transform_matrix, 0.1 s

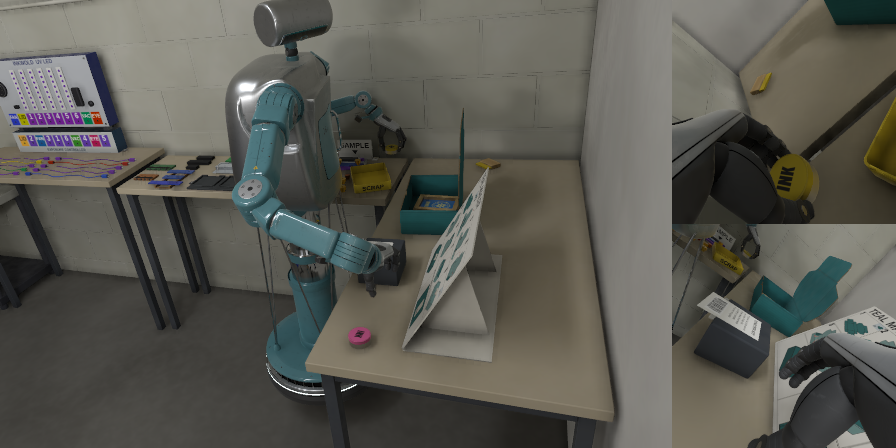R 326 -523 109, 3 24 -97, 42 88 23, 71, tips 15 4 124, 21 89 125, 4 90 125. L 286 438 69, 0 0 -100, -98 17 0, 44, tips 16 -17 124, 21 -77 125, 4 -76 125. Base. Camera 462 -1526 811, -19 86 -47, 98 16 -12
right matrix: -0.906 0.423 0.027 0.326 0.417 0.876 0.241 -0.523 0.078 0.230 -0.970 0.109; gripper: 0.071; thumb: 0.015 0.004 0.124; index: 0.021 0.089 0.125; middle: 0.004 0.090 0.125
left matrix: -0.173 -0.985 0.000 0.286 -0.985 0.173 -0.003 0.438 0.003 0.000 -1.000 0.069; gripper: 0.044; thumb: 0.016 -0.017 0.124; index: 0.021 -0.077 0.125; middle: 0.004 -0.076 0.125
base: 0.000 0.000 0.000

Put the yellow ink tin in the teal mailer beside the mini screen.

right matrix: -0.889 0.458 0.012 0.304 0.455 0.880 0.137 -0.566 0.052 0.127 -0.991 0.087
left matrix: -0.173 -0.985 0.000 0.286 -0.985 0.173 -0.002 0.438 0.002 0.000 -1.000 0.069; gripper: 0.029; thumb: 0.016 -0.032 0.121; index: 0.021 -0.066 0.123; middle: 0.004 -0.069 0.124
